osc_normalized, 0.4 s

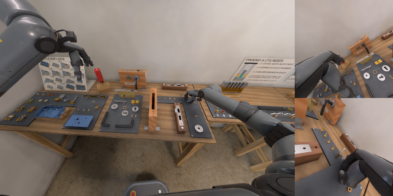R 658 -385 24, 5 2 -100, 93 37 6, 24, tips 17 27 124, 25 67 125, 6 67 125, -13 40 66. L 554 247 389, 0 0 -100, -100 0 0, 96, tips 17 13 122, 29 -106 123, 6 -107 125, -18 -107 121. Base. Camera 131 -6 613, 70 -5 -71, -7 -100 0

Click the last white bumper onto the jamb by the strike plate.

[0.001, -0.002, -0.017, 0.000, 0.000, 0.000, 0.53, 0.000, 0.016, 0.000, -0.001, -0.010, 0.000, 0.000, -0.010, 0.000, 0.000, 0.000, 0.000, 0.000, 0.000, 0.000, 0.000, 0.000, 0.000, -1.00, 0.000, 0.000, 0.000, 0.000, 0.000, 0.000, 0.000, 0.000, 0.000, 0.000, 0.000, 0.000, 0.000, 0.000, 0.000]
